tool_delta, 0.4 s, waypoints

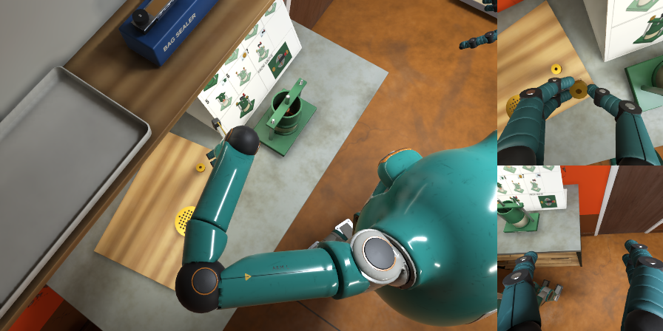R 565 735 603, -59 71 39, 56 0 83, 126, tips 0 -75 146, 12 74 147, -12 74 147. L -78 920 330, -24 94 24, 84 8 54, 18, tips 0 18 145, 12 -16 146, -12 -18 146. Base. Camera 1048, -1 95 30, 100 1 0

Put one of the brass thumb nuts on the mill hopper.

R500500500t500500500i500500500m500500500 L517584452500481453485t500491497i500506498m500508497 B500500500
